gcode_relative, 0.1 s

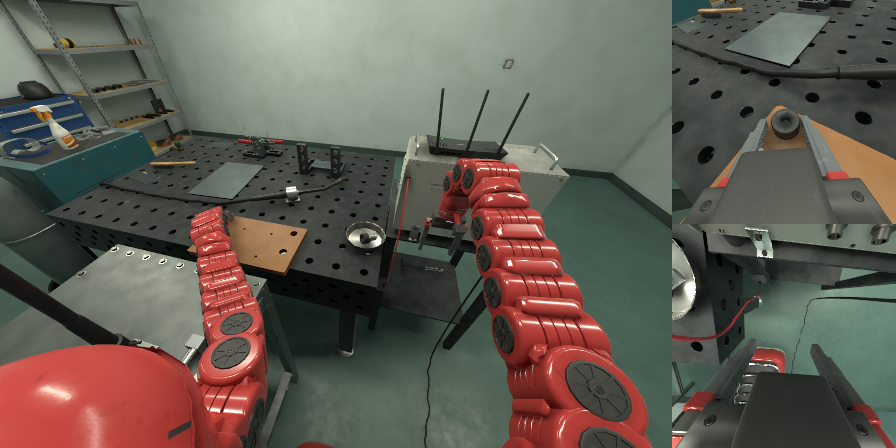R 718 -159 107, 0 0 -100, 0 -100 0, 80. L 746 650 44, 66 48 -58, 59 -81 -1, 48. Camera 167 22 631, 73 19 -65, 25 -97 0

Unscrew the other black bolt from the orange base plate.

T1 G91 G1 X-0.1 Y-0.9 Z0.1
T2 G91 G1 X0.5 Y-0.9 Z0.5 A-0.1 B-0.1 C-3.6 S48.1
